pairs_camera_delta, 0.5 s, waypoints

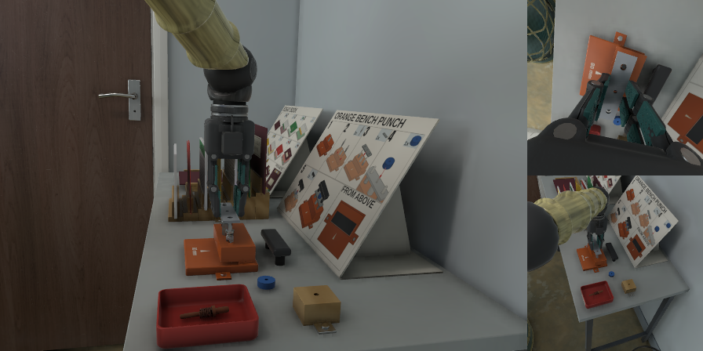R -64 49 722, -4 98 19, 98 0 22, 27. Camera 287, 3 -98 -18

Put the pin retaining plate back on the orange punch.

position x=+0 y=+11 z=+2 rotation rx=+0.1 ry=+0.0 rz=+0.0 grip=-10
